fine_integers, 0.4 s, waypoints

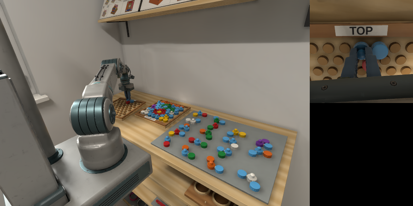R 559 524 51, 2 1 -100, 29 -96 0, 13. Base. Camera -123 -471 524, 63 66 -41, 69 -72 -9
55933,52441,5148,-31012,-4599,-374,1251,0,0,0

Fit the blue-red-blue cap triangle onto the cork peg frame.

55919,52391,4253,-31003,-4594,-390,7,3,0,2
